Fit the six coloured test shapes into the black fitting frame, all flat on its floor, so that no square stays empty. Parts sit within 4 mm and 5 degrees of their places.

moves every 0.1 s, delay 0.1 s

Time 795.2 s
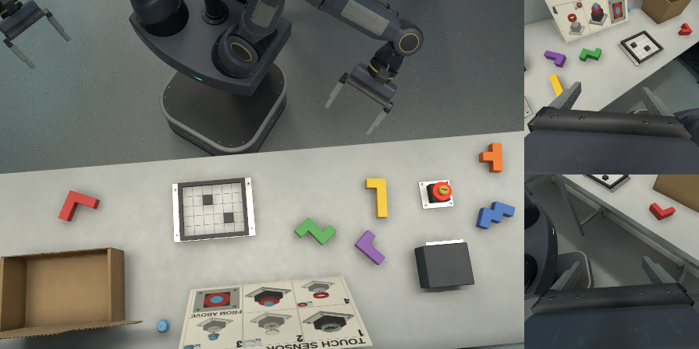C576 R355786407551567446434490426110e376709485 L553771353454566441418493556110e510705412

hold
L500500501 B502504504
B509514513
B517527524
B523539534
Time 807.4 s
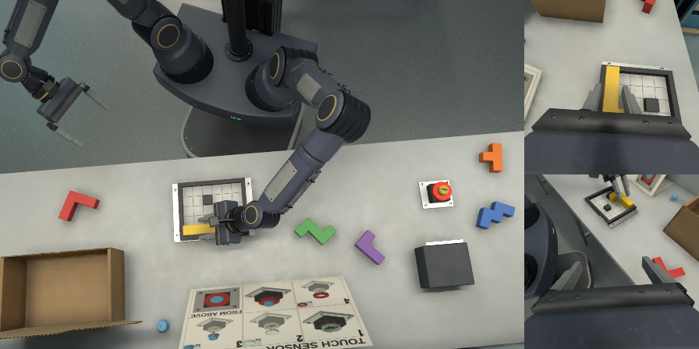C576 R390786354561567458451491413110e394709435 L458816291428569494491500600037e542728340

L476471509500505501500
L456475512500507501506
L448481513499508501500
L446487514500508501500
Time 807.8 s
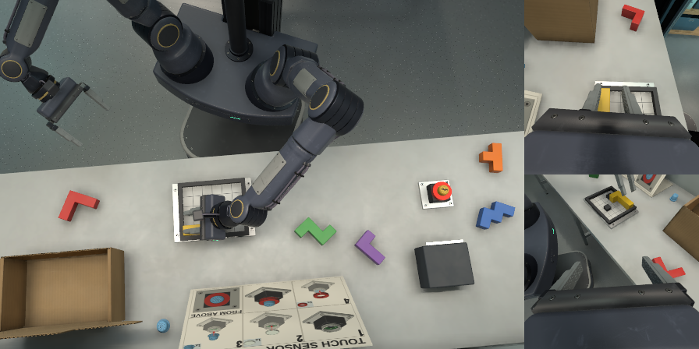C576 R390786354561567458451491414110e394709435 L443804295427568500500500600038e535724342

L445490514500508501500
L445494514500508501500e467512485
L446496513500508502500e466514485
L445497513500508502500e462515487
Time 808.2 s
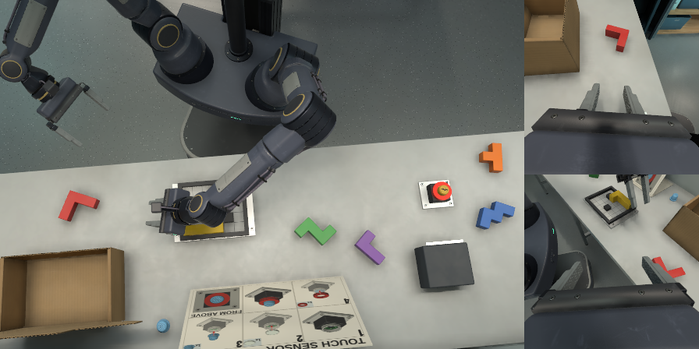C576 R390786354561567458451491413110e395709435 L423802300427568508511500599043e524727338

L445499513500508501500
L446502513500508501500
L447504513500507502500
L451506512499506502500
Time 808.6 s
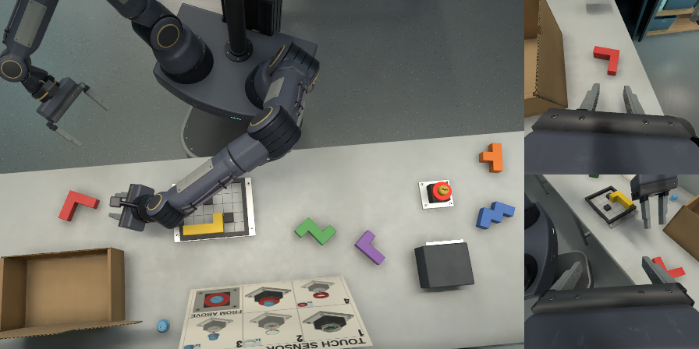C576 R390786354561567458451491414110e395709435 L396803306427566518524499597043e502736333

L458508511499505501500
L467510509500504501500
L477510506
L487506504500501501500
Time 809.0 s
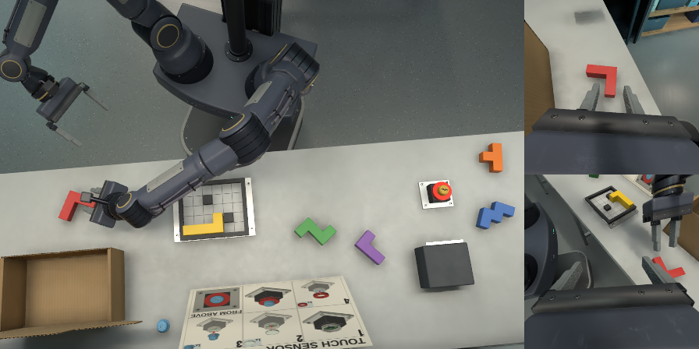C576 R389786354561567458451491414110e395709435 L382806309428566523530500595043e491742332

L495502502
hold
hold
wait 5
L498506502
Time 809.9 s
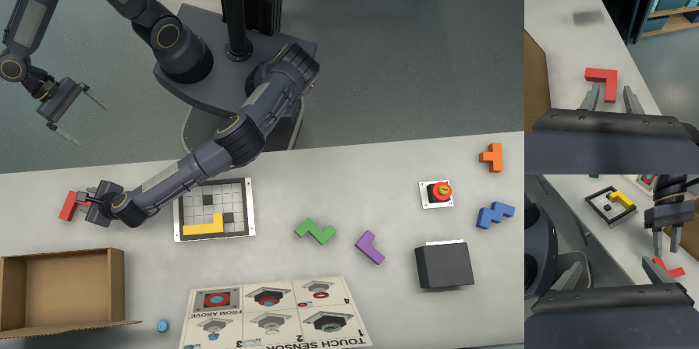C576 R389786354561567458451491413110e395709435 L379808310428565523530500595043e487745332

L495514503500501500500
L493518504
L493516503
L493515503
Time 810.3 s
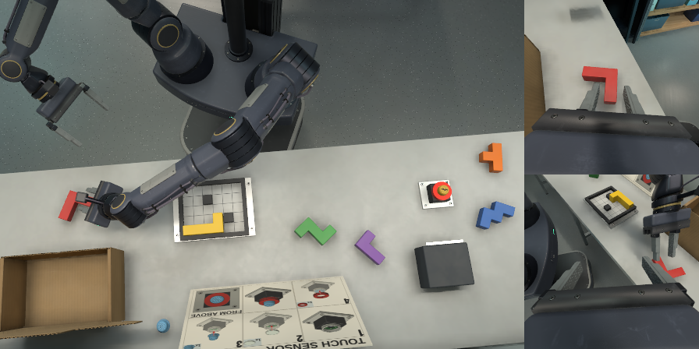C576 R389786354561567458451491413110e395709435 L377814311428566524531500595043e484749331

L493513503
L495511503
L497507502
L499504501
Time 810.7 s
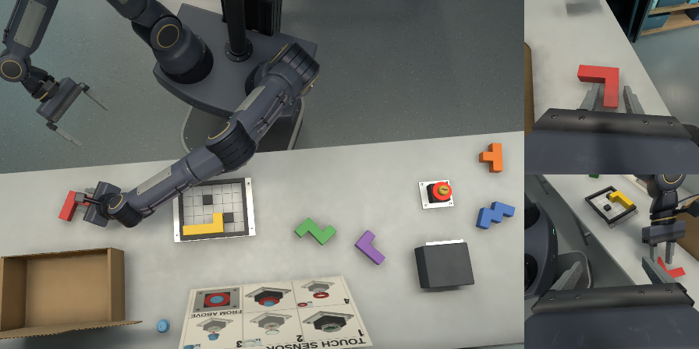C576 R389786354561567458451491413110e395709435 L374819312428566524531500595043e482753331

hold
hold
L501498501500500500460
L501498501500500500460
L501499500500500500460
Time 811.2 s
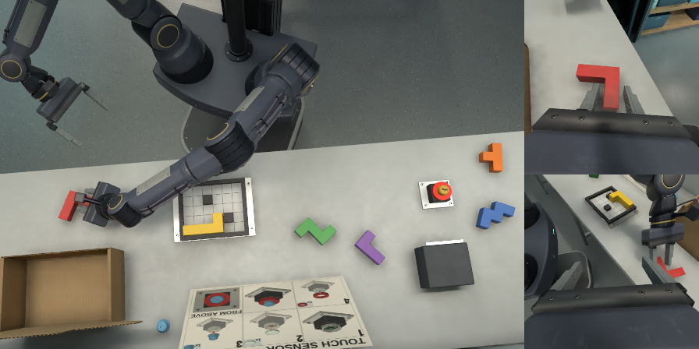C576 R390786354561567458451491413110e395709435 L373820312428566524531500595043e481753331

L502499500500500500463
hold
hold
hold
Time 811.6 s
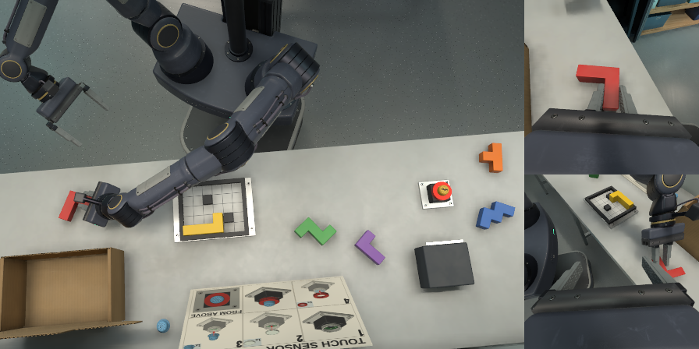C576 R389786354561567458451491413110e395709435 L374820312428566524531500595026e481753331

L501494501
L501487501
L501478501
L501474500
L501475500
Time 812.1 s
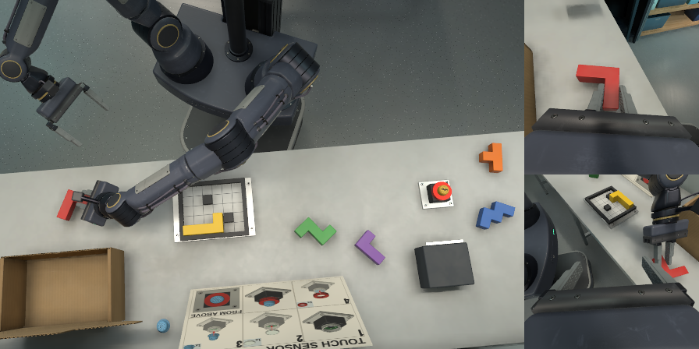C576 R389786354561567458451491413110e395709435 L374815312428566524531500595026e482751332

L501480501
hold
L501495500
L501499501
